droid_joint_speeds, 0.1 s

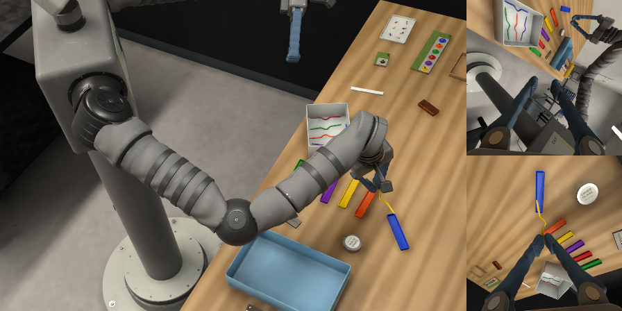R joints 56 50 -45 82 102 -110 -43, 627 -400 112, 20 9 -97, -96 -15 -22, 2. L joints 66 20 -50 74 -108 112 -2, 547 -17 245, -34 -73 -59, -10 -60 79, 30. Camera 194 -1144 1307, 8 62 -78, 96 -26 -11

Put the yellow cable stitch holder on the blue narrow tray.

[0.25, -0.34, -0.10, -0.92, -0.24, -0.02, 0.13, 1.00, 0.00, 0.00, 0.00, 0.00, 0.00, 0.00, 0.00, 0.76]
